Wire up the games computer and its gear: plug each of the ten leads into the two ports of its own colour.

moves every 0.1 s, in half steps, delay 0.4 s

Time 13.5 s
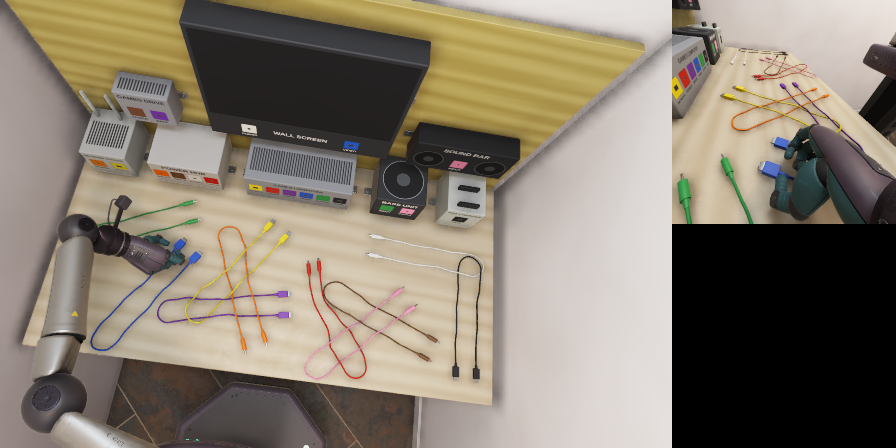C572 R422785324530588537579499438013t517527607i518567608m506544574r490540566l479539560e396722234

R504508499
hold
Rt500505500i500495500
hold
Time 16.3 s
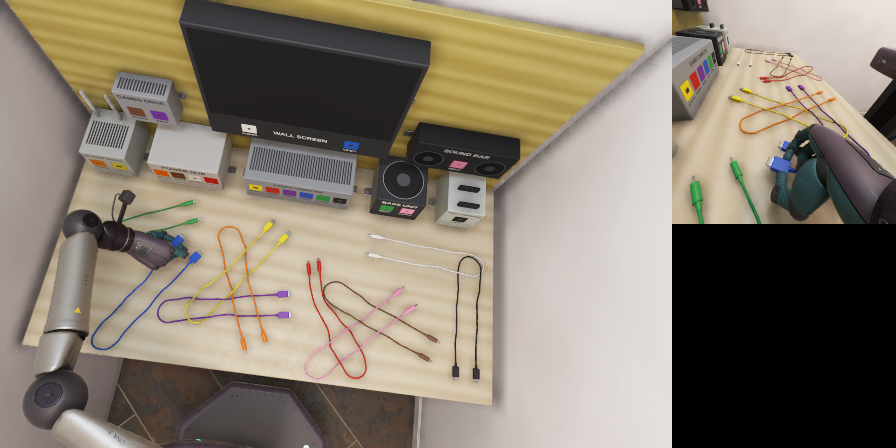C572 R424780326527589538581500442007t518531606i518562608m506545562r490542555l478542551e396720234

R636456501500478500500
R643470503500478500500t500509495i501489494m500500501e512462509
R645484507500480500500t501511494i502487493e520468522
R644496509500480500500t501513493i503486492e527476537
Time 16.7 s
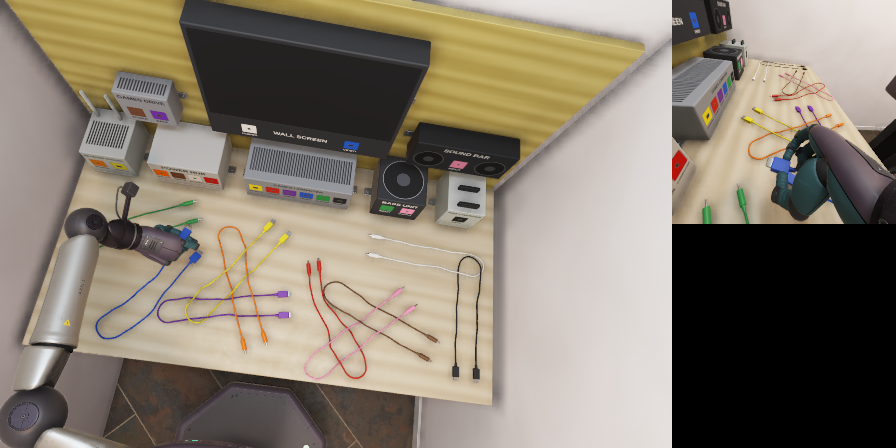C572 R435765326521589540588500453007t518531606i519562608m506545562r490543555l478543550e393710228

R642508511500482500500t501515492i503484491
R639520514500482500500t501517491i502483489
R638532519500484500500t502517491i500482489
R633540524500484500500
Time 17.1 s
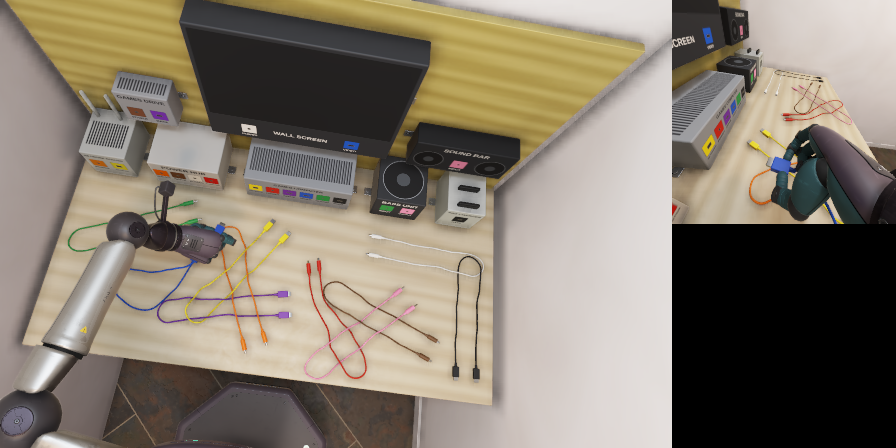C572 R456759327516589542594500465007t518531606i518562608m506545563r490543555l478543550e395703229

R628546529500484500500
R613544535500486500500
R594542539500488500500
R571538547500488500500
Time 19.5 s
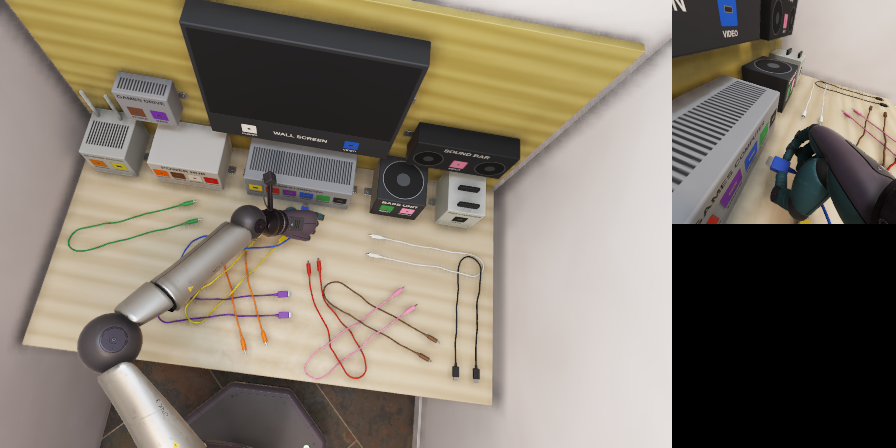C572 R504775347505590543599500488007t518531607i518561608m506545562r490543555l478543550e422703259

hold
hold
hold
hold
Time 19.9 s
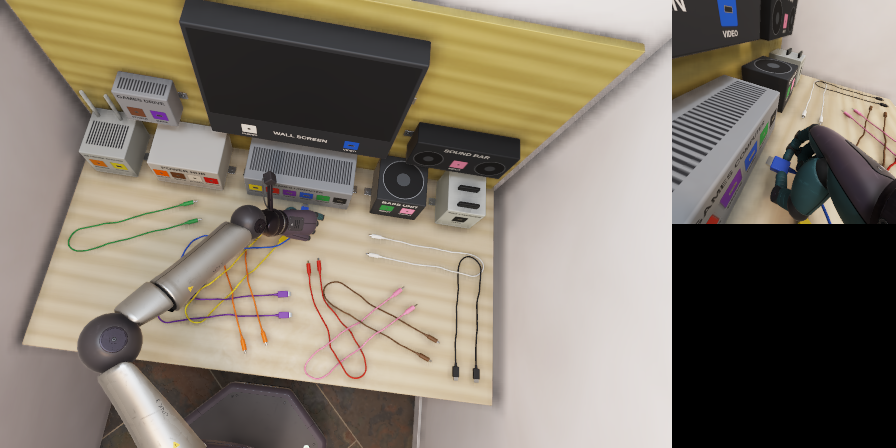C572 R504775347505590543599500488007t518531607i518561608m506545562r490543555l478543550e422703259

hold
hold
R503498512500496498500
R504500524499492496500
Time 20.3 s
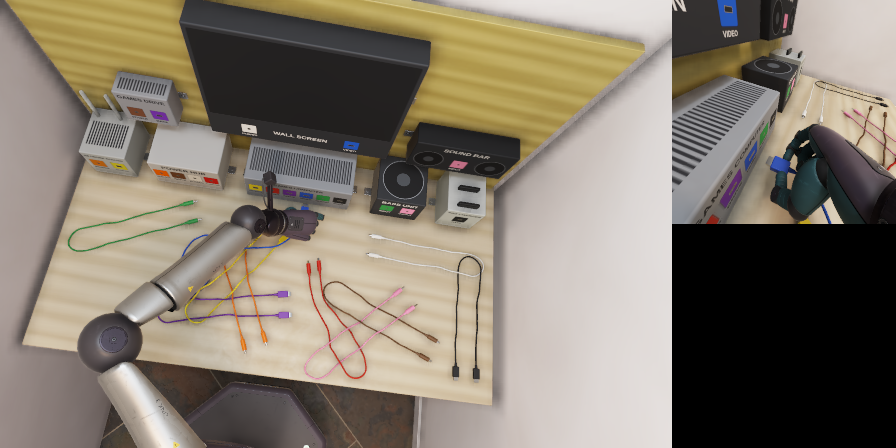C572 R504775347505590543599500488007t518531607i518561608m506545562r490543555l478543550e422703259

R503500532
R505500528501494496500
R502498518
R502498508
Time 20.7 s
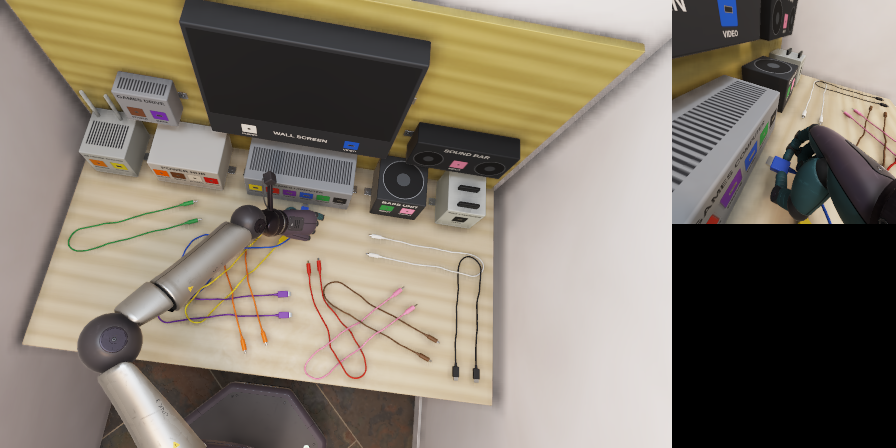C572 R504775347505590543599500488007t518531607i518561608m506545562r490543555l478543550e423703259

hold
hold
hold
hold
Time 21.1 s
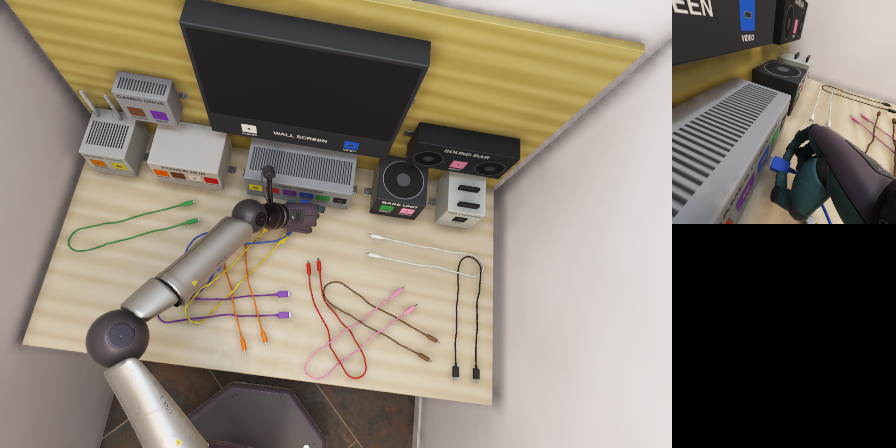C572 R505776352506590543600498492007t518531607i518561608m506545562r490543555l478543550e425705260

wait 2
R502498501499500502500
R503498503
R502498508
R502500508
R500500510500500502500
R500498510
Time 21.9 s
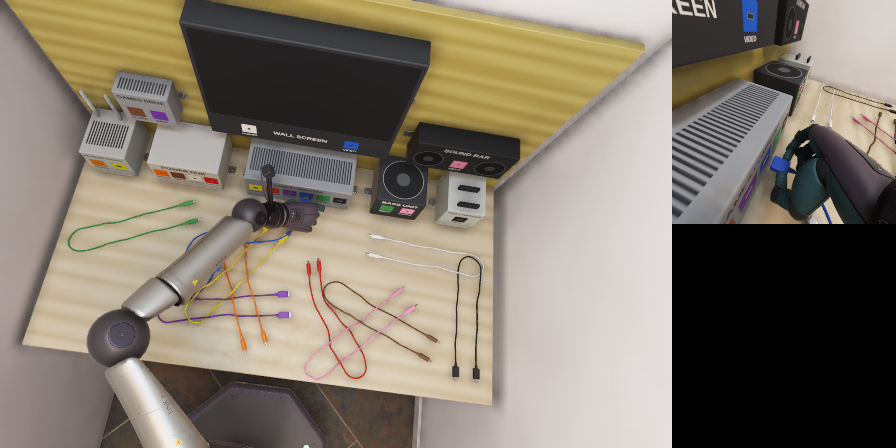C572 R505775353506590543600498492007t518531607i518561608m506545562r490543555l478543550e425705261

Rm500500501
R499498506t500511495i502489494
R499498504500500500500t500512493i502487492
Rt501514492i503485491
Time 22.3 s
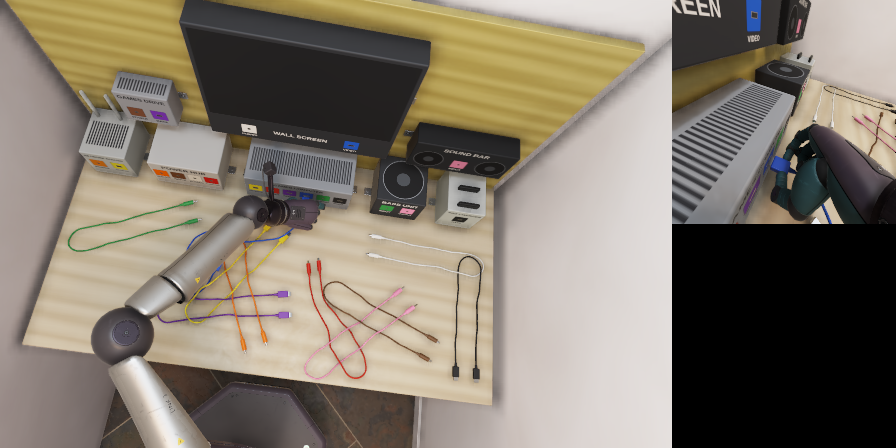C572 R505776354505590543600498492007t518531607i518562608m506545562r490543555l478543550e426705262

Rt502516491i504483490
Rt502517491i504482489
Ri502482489
hold
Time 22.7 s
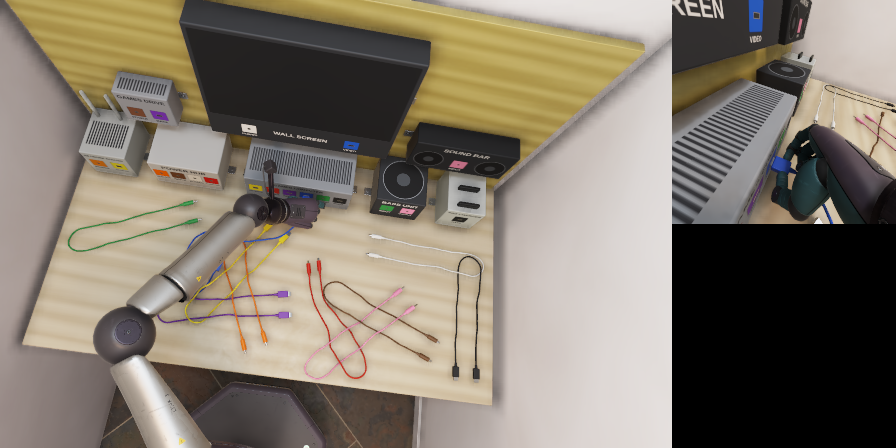C572 R505776355505590543600499492007t517531606i518562608m506545563r490543555l478543550e427706262

hold
hold
hold
hold
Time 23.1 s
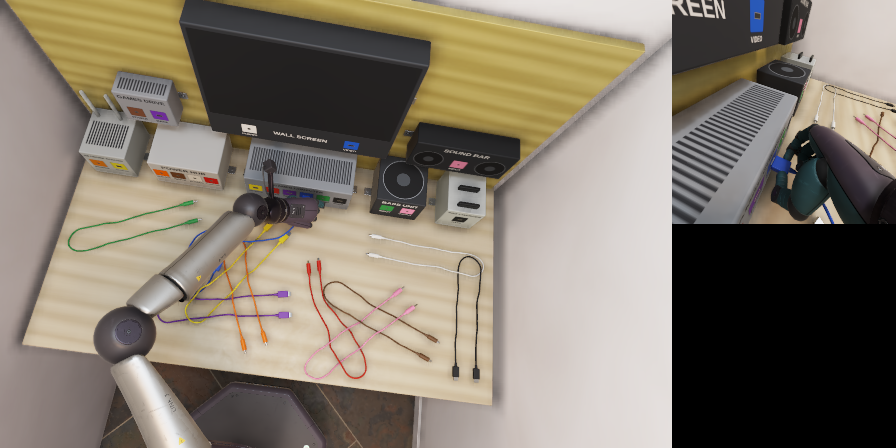C572 R505776355505590543600499491007t518532606i518562608m506545563r490543555l478543550e427706262

R502498501500502500500
hold
R501498504500504500500
R501498506500504500500
R502498508498504500500
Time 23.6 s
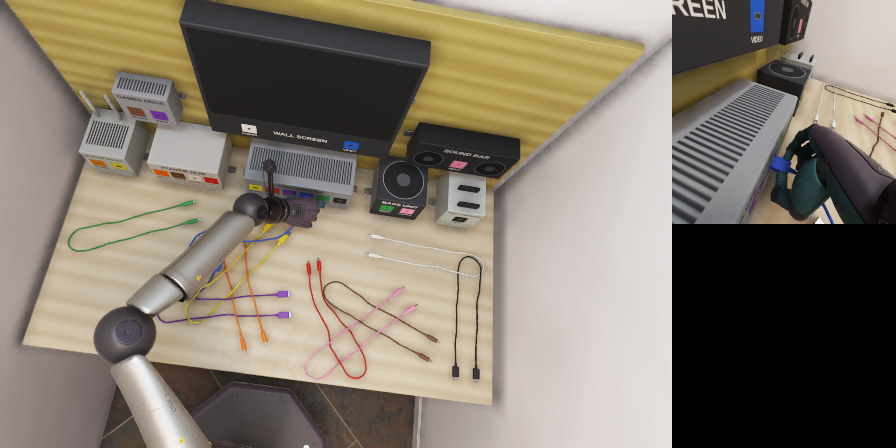C572 R505776355505590543600499492007t518532607i518562608m506545563r490543555l478543550e427706262

hold
R499498506500502500500
hold
hold
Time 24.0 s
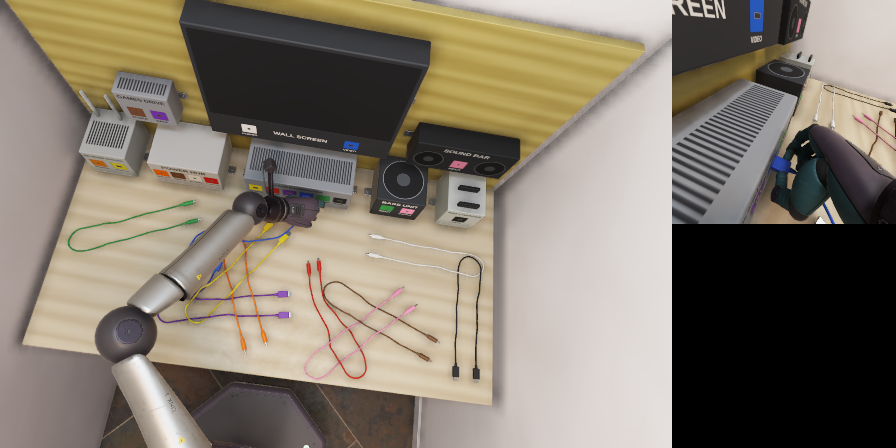C572 R505775355506590542599499490007t518532606i518562608m506545563r490543555l478543550e427707262

R499498504500500500500
hold
hold
hold
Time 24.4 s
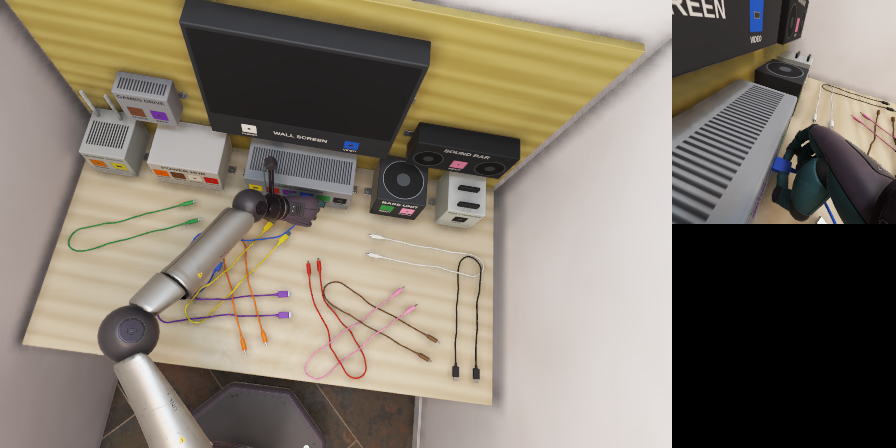C572 R505775356506591542599499488007t517532606i518562608m506545563r490543555l478543550e428708263

R500498502t501509496i502490495
Rt501500500i500499500
R500498500t500498500i500502500
Rt500495501i500504500
Ri500504500
Rt500498500
R503498495m500499502r500499501l500499501
Ri500500499m500499505r500499502l500499502
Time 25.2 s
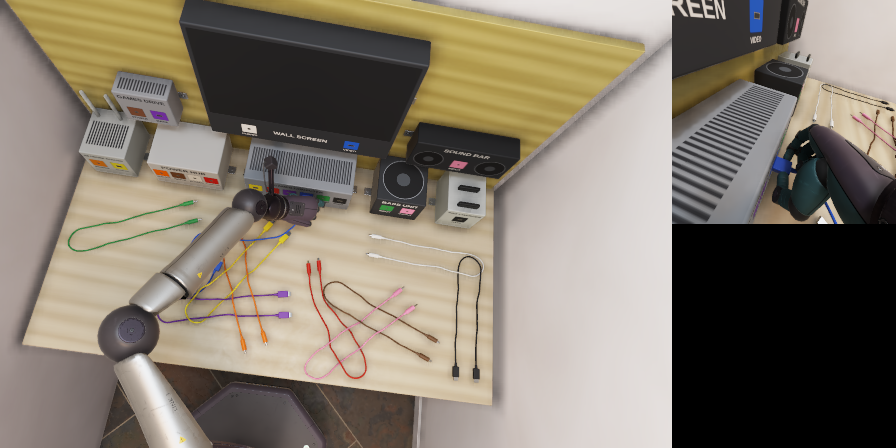C572 R505775356506591542599499488008t516531606i518563609m506545563r490543555l478543550e428708263

Rt501500500m500500506r500499505l500499504
R501498496m500500506r500499504l501498506
R502486489m500500505r500499506l501499503e493498496
R499474480m500499505r500499505l500500502
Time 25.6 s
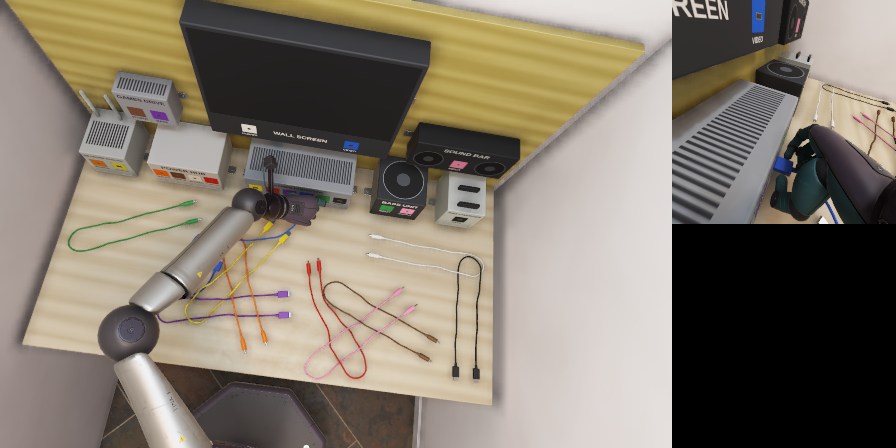C572 R505775356506591542599499488013t516527607i518567609m506545563r490543556l478542551e428707263

R497466462502504500500r500499505l500500502
R492466442502508500500r500500502
R486466415504512499500r500500501
R475468393506518501500l501500501
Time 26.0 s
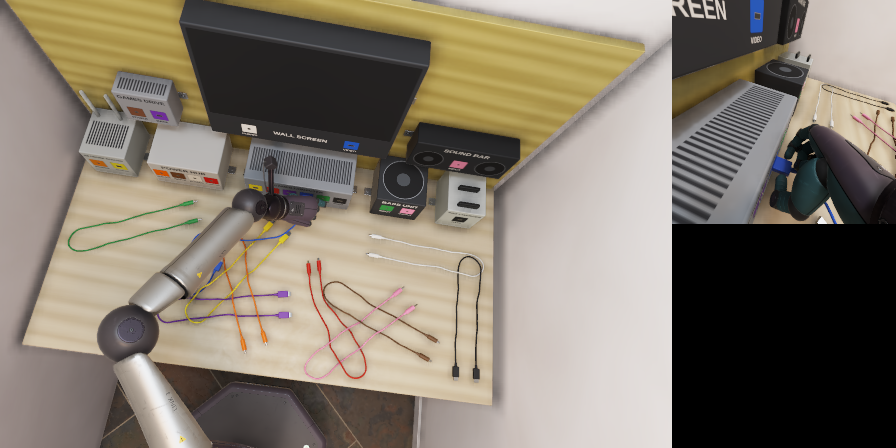C572 R505775356506591542599499488013t517527607i518567608m506544571r490541561l478540556e427707263

R453472382506522501500
R427480384506524501500
R401488402506522499500l500499501
R379496422506522499500e407532403
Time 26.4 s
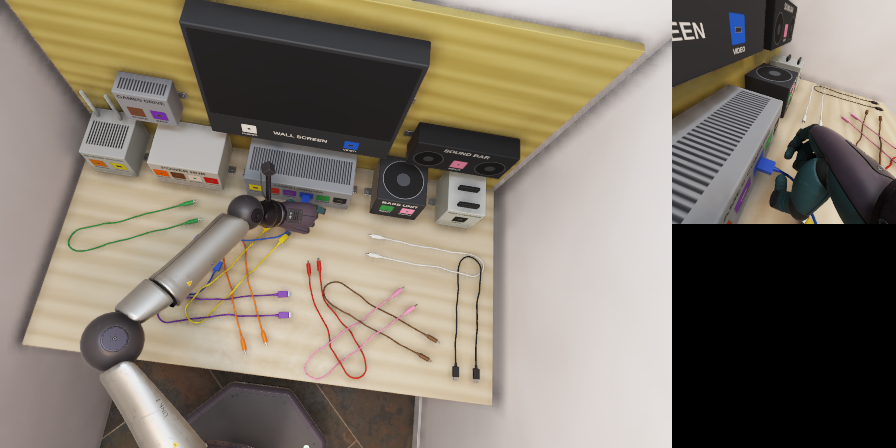C572 R504770348508590542599499485012t517527607i518567608m506544574r490540565l478540558e422703258

R365502442506520499500e416544405
R357508452504520499500e427550410
R355510458504518499500
R353510461504518499500
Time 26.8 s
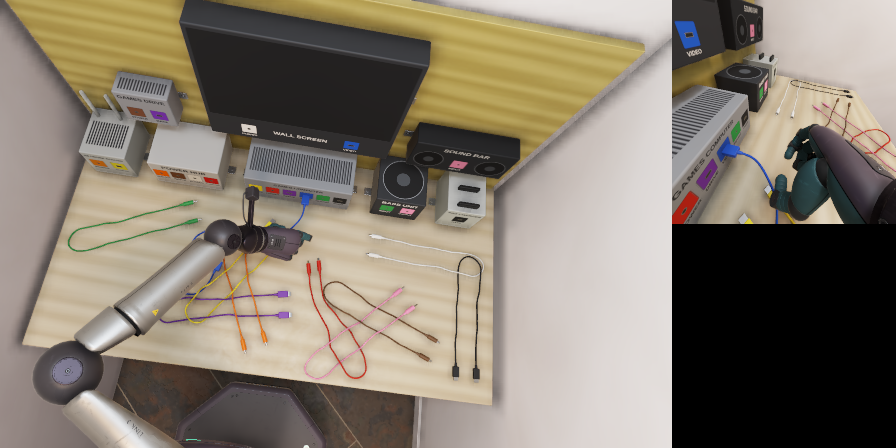C572 R494766330513589545596500473012t517527607i518567608m506544574r490540566l479540559e407699245

R352510463504518499500
R353510463506518499500
R353514463505518497500
R358522464505520497500
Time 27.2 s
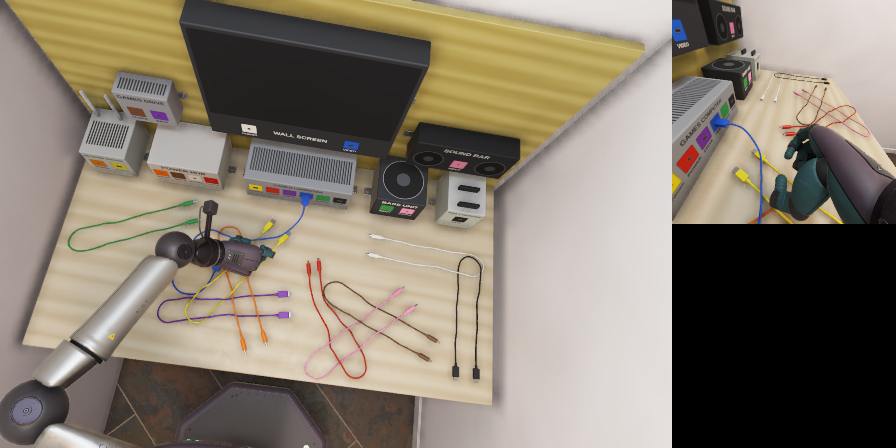C572 R472767322518587546593500463012t517527607i518567608m506544574r490540566l478539559e395706230

R375538468505524497500e488548474
R399552474506526499500e494554493
R434556483506524499500e500550508
R467552489506520499500
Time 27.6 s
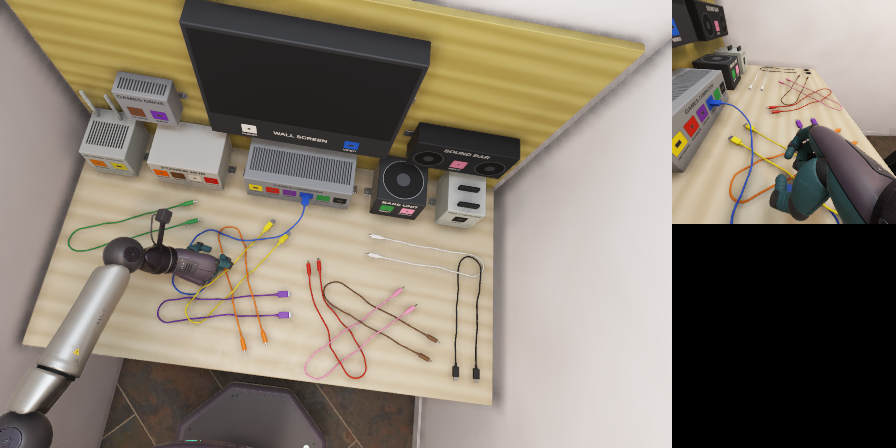C572 R449769316524585546589500454012t517527607i518567608m506544574r490540566l478539559e389711219

R488534495
R498516499502508500500
hold
hold
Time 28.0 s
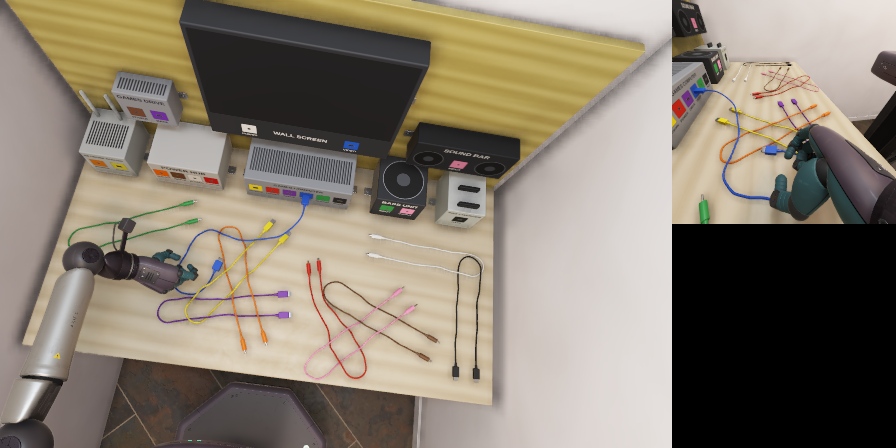C572 R431775312532583545582500443012t517527607i518567608m506544574r490540566l478539559e387719216

hold
R501500498
hold
hold
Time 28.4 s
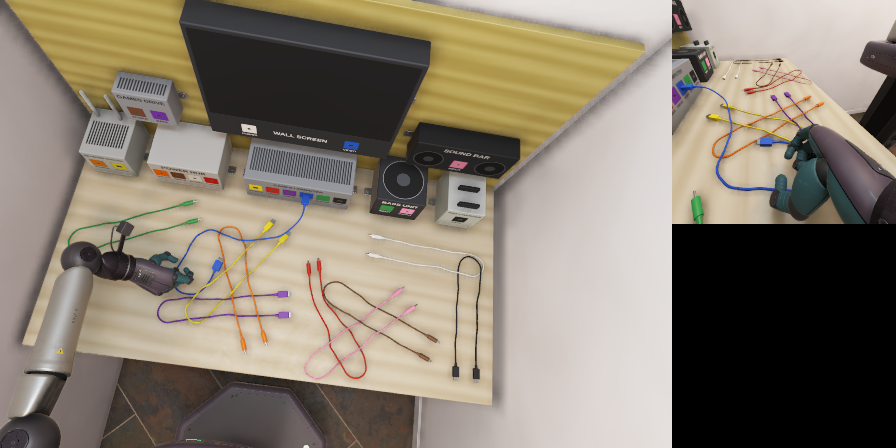C572 R429780311535582545578500438012t517527607i518567608m506544574r490540566l478539559e388722217

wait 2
R515498494500494500500
R528498489500486500500
R549498480500474500500
R563498473500466500500
R573498470500462500500
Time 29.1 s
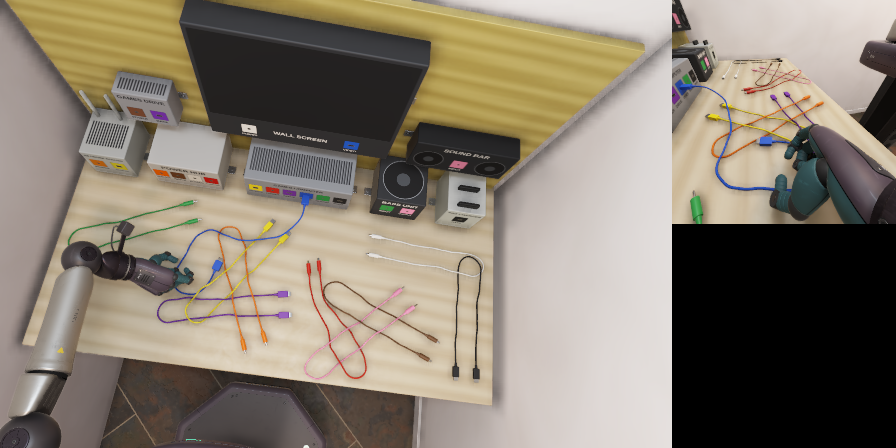C572 R429780311535582545578500438012t517527607i518567608m506544574r490540566l478539559e388722217

R575496470500464500500e485488444
R562496475500470498500
R547498481500478498500
R528500489500486498500
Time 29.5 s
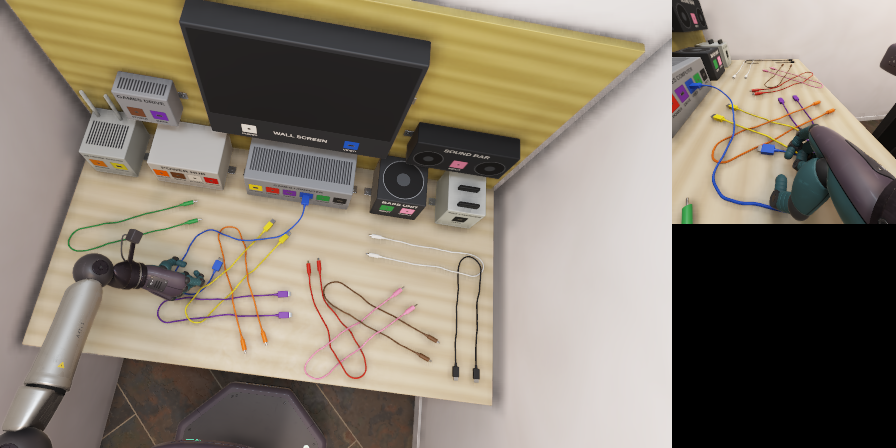C572 R437780309528583549586500449012t517527607i518567608m506544574r490540566l478539559e386721212

hold
hold
R501498498
hold
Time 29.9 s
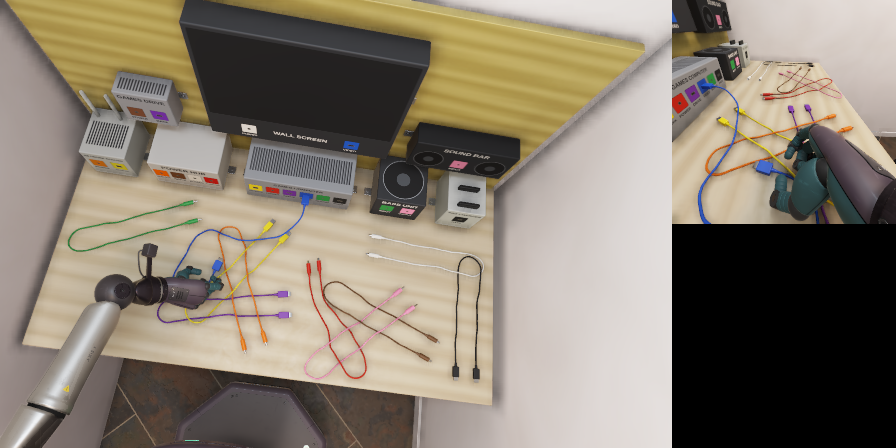C572 R446780305520583552593500464012t517527607i518567608m506544574r490540566l478539559e384719204

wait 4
R507508511
R511516522502502501500
R517528535
R517532537
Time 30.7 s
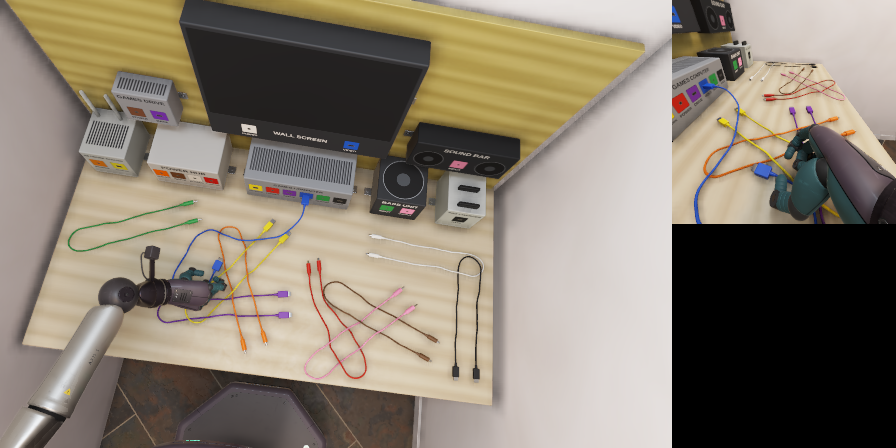C572 R447780305520583553594500465012t517527607i518567608m506544574r490540566l478539559e384718203

R514532532500502500500
R511530520
R507526511
R503524505
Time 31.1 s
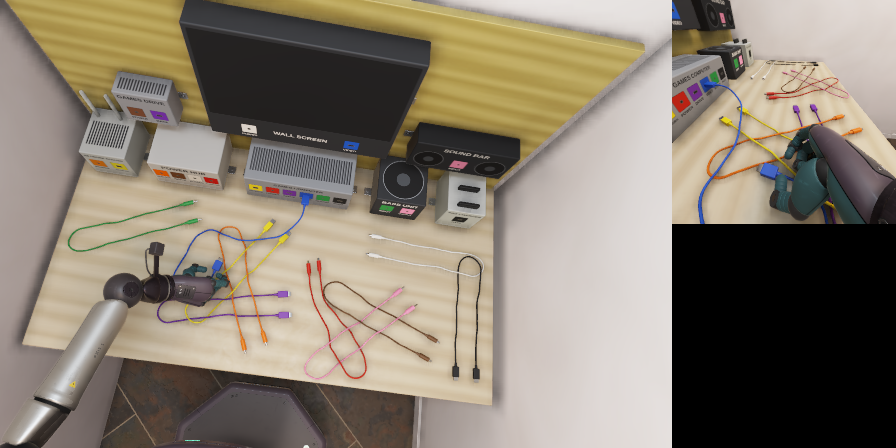C572 R448783309520582553594500465012t517527607i518567608m506544574r490540566l478539559e385720207

hold
hold
hold
Rt500505500i499497502
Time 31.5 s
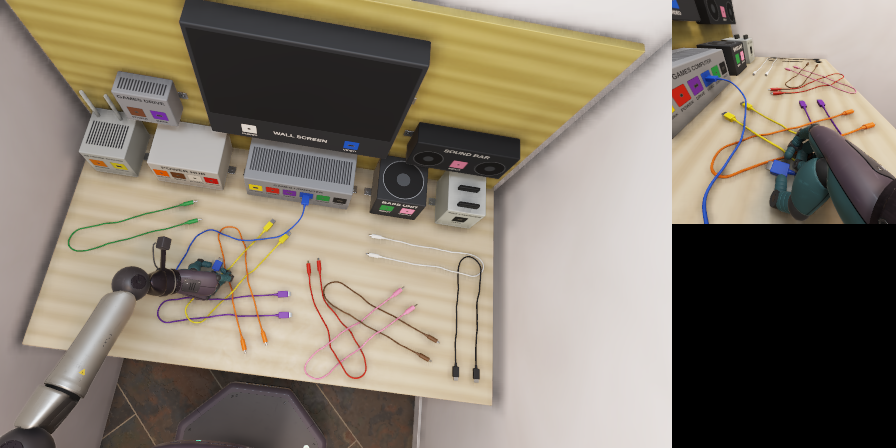C572 R450788312521582553593500464012t517527607i518567608m506544574r490540566l478539559e386723212

R502506500
Ri500497502
R500508500t500500499i500501501
Rt501505497i501495498m500500499r500500499l501500499
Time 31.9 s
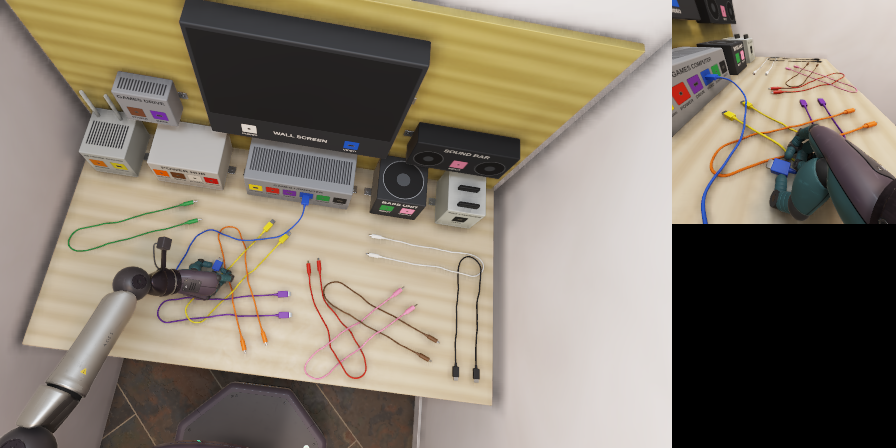C572 R450789313521582553593499464012t517527607i518566606m506544574r490540566l478539559e386724212

Rt502512494i502488495m500500497r500500497l501500497
Rt502517491i503483492
Rm500500497r500500497l501500497
Rm500500497r500500497l501500498
